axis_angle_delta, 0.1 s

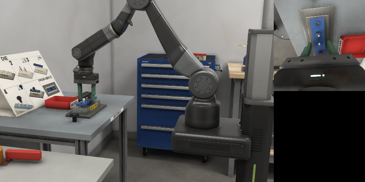R 611 -59 68, 0 0 -100, 100 0 0, 54. Base. Camera 9 1271 428, 25 -94 -22, -97 -26 0

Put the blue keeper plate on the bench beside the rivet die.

position: 0.0 0.0 -0.6; rotation: 0.02 -1.00 0.00 0.1
base: 0.0 0.0 0.0
